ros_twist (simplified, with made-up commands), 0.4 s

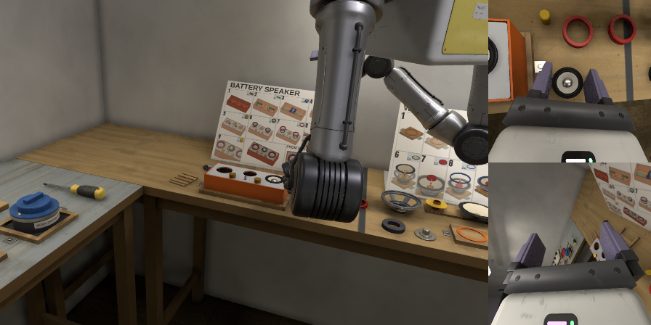R 410 -71 362, 83 52 -21, 12 -54 -83, 94. L 233 55 47, 38 -63 -68, -86 -51 0, 54. Base. Camera -474 742 519, 78 -50 -37, -52 -85 7

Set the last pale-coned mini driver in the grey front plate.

right_twist: {linear: {x: 0.000, y: 0.000, z: 0.000}, angular: {x: 0.00, y: 0.00, z: 0.00}}
right_gripper: {position: 0.094}
left_twist: {linear: {x: 0.004, y: 0.002, z: 0.076}, angular: {x: 0.00, y: 0.00, z: 0.02}}
left_gripper: {position: 0.048}
cmd_vel: {linear: {x: 0.000, y: 0.000}, angular: {z: 0.000}}
